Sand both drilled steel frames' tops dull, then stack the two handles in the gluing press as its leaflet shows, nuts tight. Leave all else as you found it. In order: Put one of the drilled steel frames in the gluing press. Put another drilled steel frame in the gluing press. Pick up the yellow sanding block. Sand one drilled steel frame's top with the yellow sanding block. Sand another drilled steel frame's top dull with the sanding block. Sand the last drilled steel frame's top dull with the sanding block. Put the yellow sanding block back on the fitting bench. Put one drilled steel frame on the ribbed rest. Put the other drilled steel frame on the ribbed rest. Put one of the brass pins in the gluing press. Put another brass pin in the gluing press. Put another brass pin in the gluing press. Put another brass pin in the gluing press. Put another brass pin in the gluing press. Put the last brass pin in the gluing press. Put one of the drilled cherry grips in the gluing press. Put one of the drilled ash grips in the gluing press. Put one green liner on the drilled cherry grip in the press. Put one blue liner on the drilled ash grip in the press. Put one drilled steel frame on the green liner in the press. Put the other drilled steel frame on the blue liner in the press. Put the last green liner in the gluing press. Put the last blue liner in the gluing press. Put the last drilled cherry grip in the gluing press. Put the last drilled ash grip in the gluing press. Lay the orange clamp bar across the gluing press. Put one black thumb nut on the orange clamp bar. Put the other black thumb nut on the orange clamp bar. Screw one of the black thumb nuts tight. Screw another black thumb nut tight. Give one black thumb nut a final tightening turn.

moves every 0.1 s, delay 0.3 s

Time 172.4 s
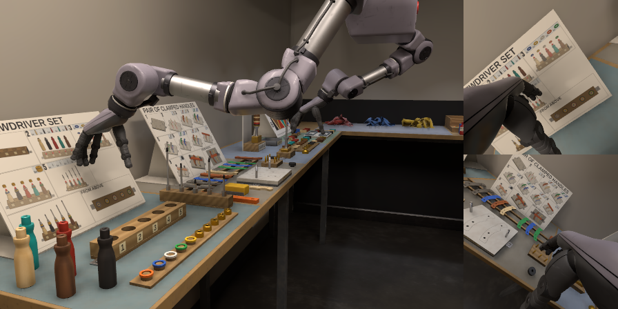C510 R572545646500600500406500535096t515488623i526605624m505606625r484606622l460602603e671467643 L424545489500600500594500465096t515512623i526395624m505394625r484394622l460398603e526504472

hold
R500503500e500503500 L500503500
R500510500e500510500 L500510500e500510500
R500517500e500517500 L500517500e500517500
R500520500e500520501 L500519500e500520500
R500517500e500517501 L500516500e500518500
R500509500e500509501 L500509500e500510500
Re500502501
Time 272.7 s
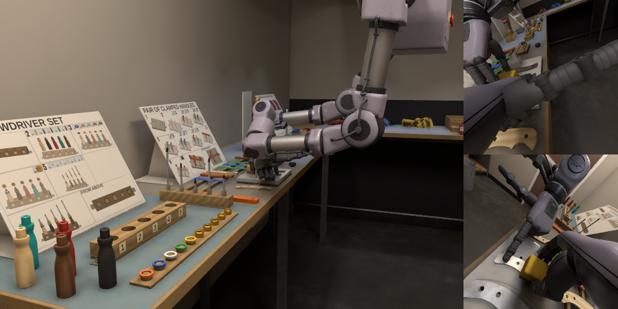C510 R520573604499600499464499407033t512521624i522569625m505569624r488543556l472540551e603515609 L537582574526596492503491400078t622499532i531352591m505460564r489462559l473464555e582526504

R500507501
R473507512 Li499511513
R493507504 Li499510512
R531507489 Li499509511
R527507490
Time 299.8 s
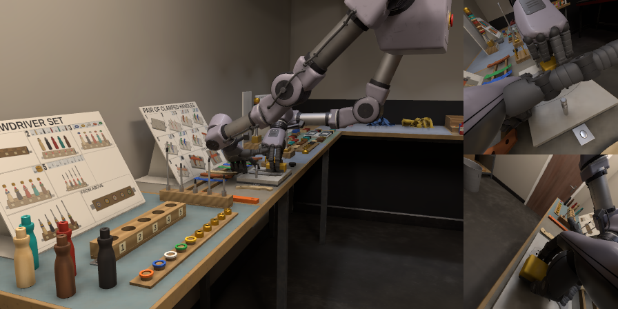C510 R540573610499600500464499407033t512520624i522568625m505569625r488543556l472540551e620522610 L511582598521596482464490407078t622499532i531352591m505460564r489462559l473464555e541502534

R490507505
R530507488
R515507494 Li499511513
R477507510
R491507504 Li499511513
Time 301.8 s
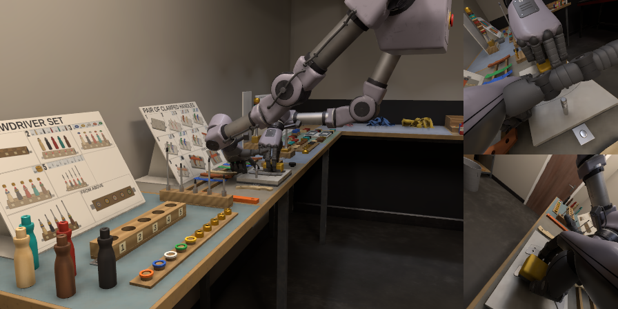C510 R535573612499600500464500407033t513520624i522569625m505569625r488543556l472540551e617521612 L511582597521596482465490407078t622499532i531351590m505460564r489462559l473464555e541502534

R491507505 Lm500500501
R529507489 Li500503505
R515507494 Lm500499502
R478507510 Li499504506
R492507505 Li499506509
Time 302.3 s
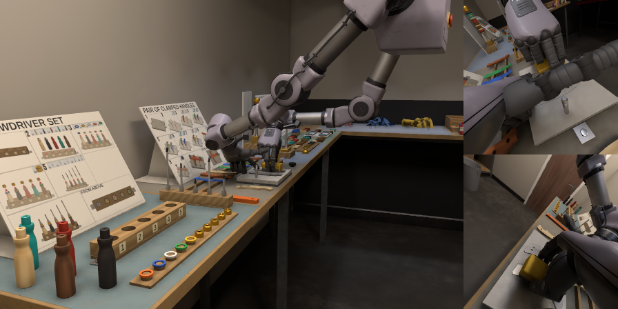C510 R538573611499600500464500407033t512520624i522568625m505569625r488543556l472540551e616521612 L511583597520596481464489407079t622499532i531351589m505460564r489462559l473464555e541502534

R530507489 Li499508511m500499500
R516507494 Li499510514
R477507510 Lm500500499
R491507505 Li499510513m500501498
R530507488
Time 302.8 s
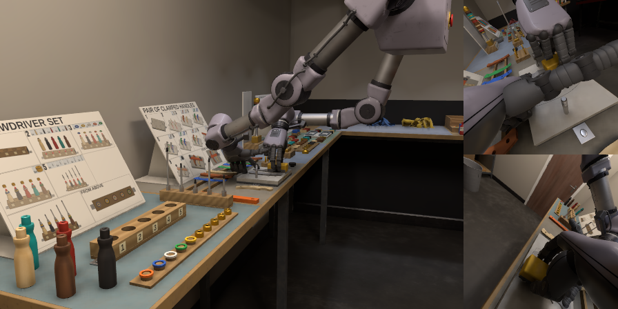C510 R543573609499600500464499407033t512520624i522568625m505569625r488543556l472540551e621523610 L511582597520596481465489407079t622499532i531351589m505459565r489462559l473464555e541502534

R515507493 Li499506508m500501500
R477507509 Li499505507m500500501
R491507504 Li499504506
R530507489 Li499504506
R516507494
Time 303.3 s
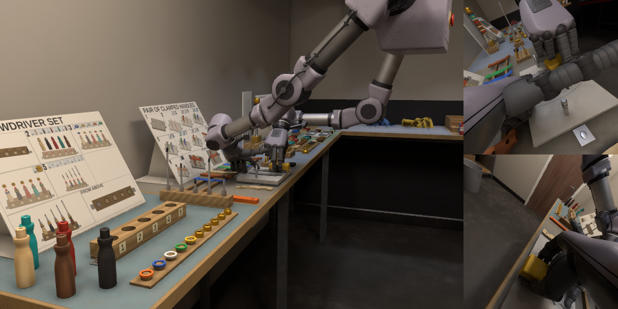C510 R539573610500600500464500407033t513520624i522569625m505569624r488543556l472540551e621523610 L511582598521596482465490407078t622499532i531352591m505460563r489462559l473464555e541502534

R477507510 Li499504506
R490507505 Li499506508
R529507489 Li499506509
R516507494 Li499508510
R479507509 Li499510513
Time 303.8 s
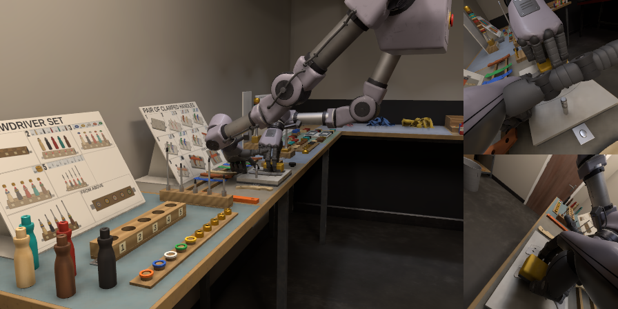C510 R535573612500600500464500407033t514520624i522569625m505569625r488543556l472540551e617521612 L511583597521596481465490407079t622499532i531351589m505460564r489462559l473464555e541502534

R491507505 Li499508511
R530507489 Li499506508
R515507494 Li499505506
R477507509 Li499504505
R491507504 Li500502504
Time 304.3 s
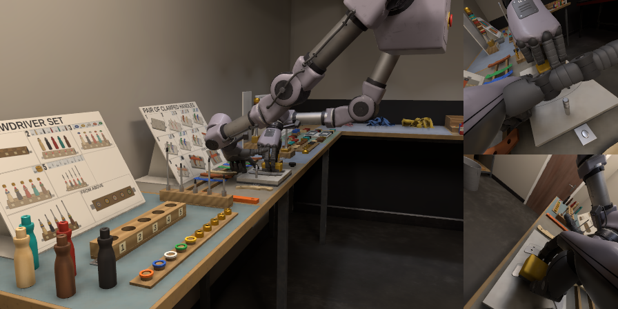C510 R538573611499600500464500407033t512520624i522568625m505569625r488543556l472540551e617521612 L511582598520596482464490407078t622499532i531353592m505460564r489462559l473464555e541502534

R530507489 Li500501502
R516507494 Li500501502
R478507510 Li499504506
R491507505 Li499506509
R530507489 Li499508511
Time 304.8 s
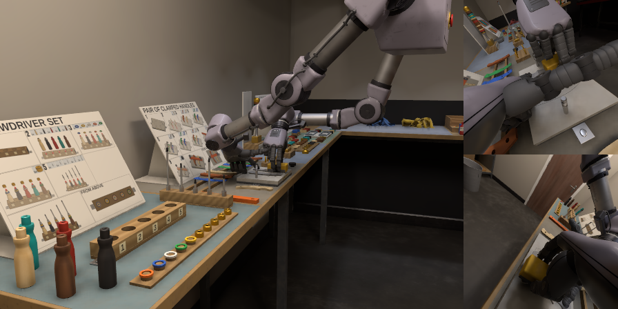C510 R543573609499600500464499407033t512520624i522568625m505569625r488543556l472540551e621523610 L511583597520596481465489407079t622499532i531350588m505460564r489462559l473464555e541502534

R516507494 Li499509512
R476507510 Li499510513m500499501
R477507510 Li499510513
R508507497 Li499511513
R522507491 Li499511513m500500501
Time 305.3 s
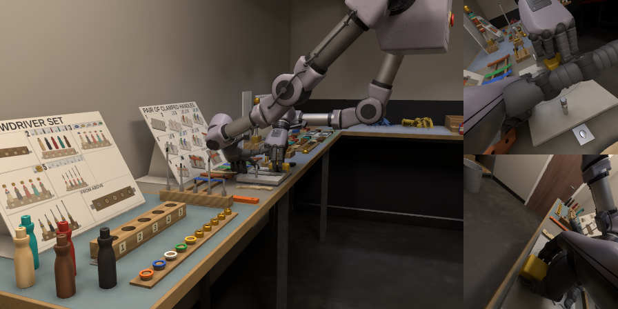C510 R539573611500600500464500407033t513520624i522569625m505569624r488543556l472540551e621523610 L511583597520596481465489407079t622499532i531351589m505460564r489462559l473464555e541502534

Li499511513m500501500
hold
hold
R519507493 Lm500500499
R526507490
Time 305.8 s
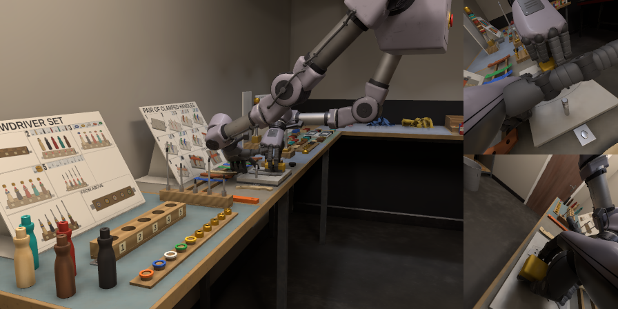C510 R538573611499600500464500407033t512520624i522568625m505569625r488543556l472540551e619522611 L511582598521596482465490407078t622499532i531352591m505460565r489462559l473464555e541502534

R499507501
R469507513
R490507504
R530507488
R516507494
